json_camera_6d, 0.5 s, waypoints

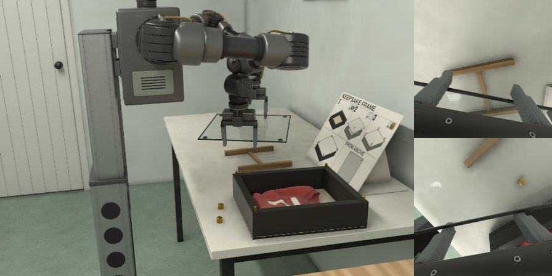R 116 18 1573, 5 93 37, 98 3 -22, 96. L 198 -96 1923, 2 98 22, 98 3 -22, 96. Base. Camera 639, -4 -95 -29
{"right": {"position": [0.116, 0.018, 1.573], "rotation": [0.212, -0.370, 0.904, 0.976, 0.029, -0.217], "gripper": 0.096}, "left": {"position": [0.198, -0.096, 1.923], "rotation": [0.217, -0.215, 0.952, 0.976, 0.030, -0.216], "gripper": 0.096}, "base": [0.000, 0.000, 0.000]}

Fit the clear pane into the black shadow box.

{"right": {"position": [0.116, 0.013, 1.580], "rotation": [0.210, -0.393, 0.895, 0.976, 0.036, -0.213], "gripper": 0.096}, "left": {"position": [0.198, -0.095, 1.915], "rotation": [0.216, -0.195, 0.957, 0.976, 0.019, -0.216], "gripper": 0.096}, "base": [0.000, 0.000, -0.063]}
